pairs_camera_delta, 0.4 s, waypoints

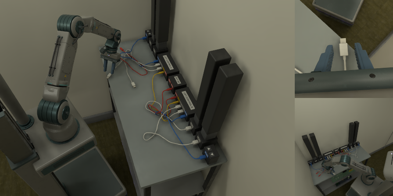R -234 -166 1565, -18 87 47, -90 -34 27, 40. Base. Camera 1168, 0 -62 -78

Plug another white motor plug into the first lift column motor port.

position x=+2 y=+20 z=+23 rotation rx=+2.0 ry=+1.1 rz=-0.2 grip=-10 | base forward=+0 left=+0 turn_left=+0.0
